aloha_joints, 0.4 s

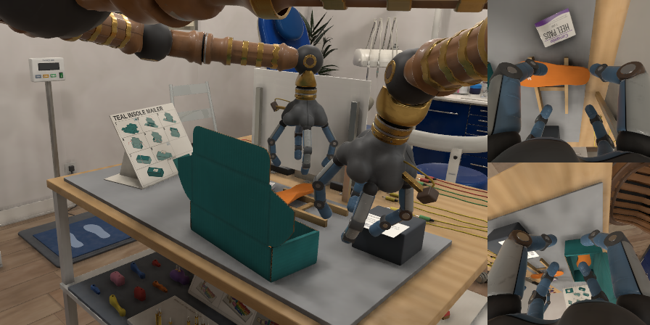R joints 64 92 -107 121 92 -56 -73, 582 -219 981, 5 34 -94, -60 76 24, 70, tips 0 -45 179, 45 0 179, 0 44 179, -44 0 179. L joints 26 79 -90 64 80 -85 -89, 849 176 947, 0 0 -100, 60 80 0, 115, tips 0 67 179, 67 0 179, 0 -68 179, -68 0 179. Torso joints 381. Base. Camera -35 -683 1308, 59 75 -29, 79 -61 3
[0.456, 1.379, -1.565, 1.110, 1.394, -1.484, -1.549, 0.59, 0.000, 0.067, 0.179, 0.067, 0.000, 0.179, 0.000, -0.068, 0.179, -0.068, 0.000, 0.179, 1.115, 1.610, -1.860, 2.107, 1.614, -0.984, -1.269, 0.36, 0.000, -0.045, 0.179, 0.045, 0.000, 0.179, 0.000, 0.044, 0.179, -0.044, 0.000, 0.179, 0.381, 0.000, 0.000, 0.000]

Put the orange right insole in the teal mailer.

[0.435, 1.321, -1.576, 1.052, 1.352, -1.437, -1.587, 0.59, 0.000, 0.067, 0.179, 0.068, 0.000, 0.179, 0.000, -0.068, 0.179, -0.068, 0.000, 0.179, 1.115, 1.610, -1.861, 2.106, 1.614, -0.984, -1.270, 0.36, 0.000, -0.045, 0.179, 0.045, 0.000, 0.179, 0.000, 0.044, 0.179, -0.045, 0.000, 0.179, 0.381, 0.000, 0.000, 0.000]
